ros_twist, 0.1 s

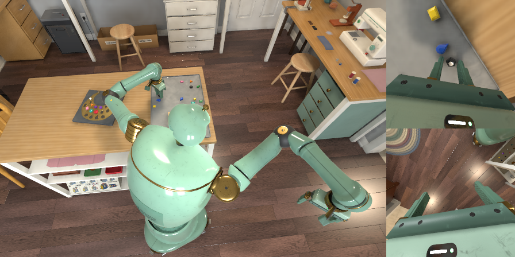R 258 -565 193, 0 0 -100, 0 100 0, 110. L 488 429 21, 2 0 -100, 21 98 0, 33. Base. Camera -139 -261 1009, 45 30 -84, 56 -83 0

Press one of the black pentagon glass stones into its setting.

right_twist: {linear: {x: 0.000, y: 0.000, z: 0.000}, angular: {x: 0.00, y: 0.00, z: 0.00}}
right_gripper: {position: 0.110}
left_twist: {linear: {x: 0.000, y: 0.005, z: 0.001}, angular: {x: 0.00, y: 0.00, z: 0.00}}
left_gripper: {position: 0.033}
cmd_vel: {linear: {x: 0.000, y: 0.000}, angular: {z: 0.00}}
